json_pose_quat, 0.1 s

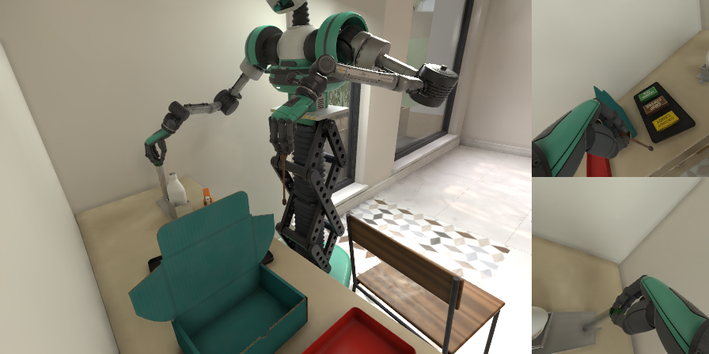R 552 -267 181, 7 -3 -100, 87 -49 7, 4, tips 15 36 125, 21 56 126, 4 55 126, -13 50 122, -28 52 109. L 388 314 325, 10 -1 -100, -99 8 -10, 3, tips 15 -36 124, 22 -53 126, 4 -55 125, -12 -49 122, -27 -50 109. Base. Camera 847 853 571, -54 -73 -42, -78 62 -7
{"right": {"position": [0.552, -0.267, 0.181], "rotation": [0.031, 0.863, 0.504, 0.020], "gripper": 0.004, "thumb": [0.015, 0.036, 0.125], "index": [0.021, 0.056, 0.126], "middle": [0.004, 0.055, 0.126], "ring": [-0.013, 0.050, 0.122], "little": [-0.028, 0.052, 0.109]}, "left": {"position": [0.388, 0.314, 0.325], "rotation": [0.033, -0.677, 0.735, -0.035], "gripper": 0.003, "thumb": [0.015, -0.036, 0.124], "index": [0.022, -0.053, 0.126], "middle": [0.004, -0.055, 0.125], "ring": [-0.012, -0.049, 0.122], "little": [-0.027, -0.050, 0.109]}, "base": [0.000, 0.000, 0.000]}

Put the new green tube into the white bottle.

{"right": {"position": [0.552, -0.267, 0.185], "gripper": 0.000, "thumb": [0.016, 0.049, 0.120], "index": [0.020, 0.047, 0.123], "middle": [0.004, 0.052, 0.124], "ring": [-0.013, 0.049, 0.122]}, "left": {"position": [0.369, 0.371, 0.320], "rotation": [0.036, -0.708, 0.705, -0.028], "gripper": 0.000, "thumb": [0.018, -0.049, 0.120], "index": [0.020, -0.045, 0.123], "middle": [0.005, -0.051, 0.123]}}
